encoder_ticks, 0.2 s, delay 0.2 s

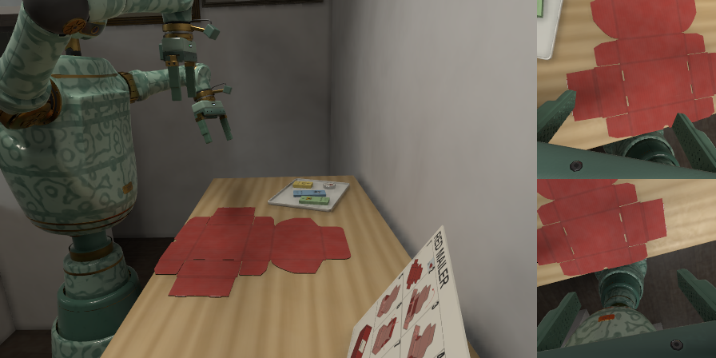R joints 131 34 -95 106 -98 119 -148, 391 -129 447, 0 0 -100, 0 -100 0, 110. L joints 109 55 -98 135 105 -83 86, 403 158 289, 33 -23 -92, -37 -92 10, 110. Torso joints 370. Base. Camera 657 -991 490, -8 96 -29, 100 7 -3
3536,2435,968,3250,929,3405,361,110,3288,2677,932,3584,3237,1099,3022,110,370,0,0,2048

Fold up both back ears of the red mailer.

3534,2435,968,3251,928,3402,363,110,3254,2671,945,3596,3409,935,3243,110,371,0,0,2048
